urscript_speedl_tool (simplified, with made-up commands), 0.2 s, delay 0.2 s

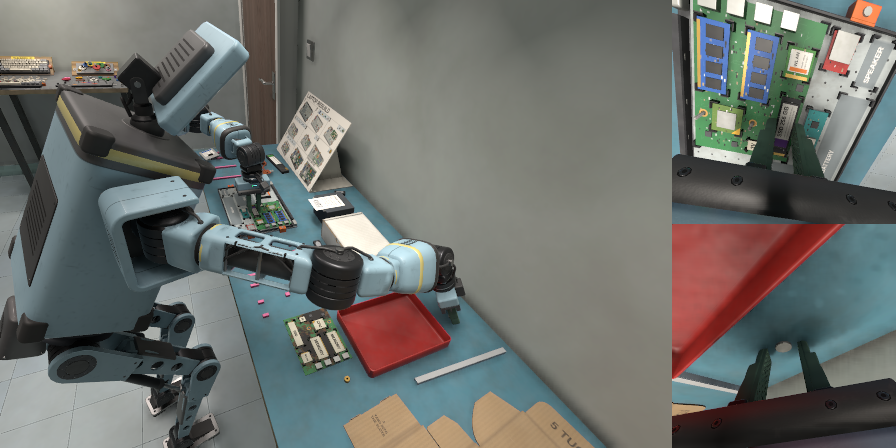R 387 697 604, 48 88 -4, 8 0 100, 33. L -235 682 1022, 0 100 0, -90 0 -43, 20. Base. Camera 713, 5 58 81, 100 -9 0

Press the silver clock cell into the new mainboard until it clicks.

right: speedl(in_tool([0.000, -0.002, -0.002, 0.00, 0.00, 0.00]), a=5)
right: rq_move(254)
left: speedl(in_tool([0.000, 0.000, 0.000, 0.00, 0.00, 0.00]), a=5)
left: rq_move(255)
set_base([0.000, 0.000, 0.00])
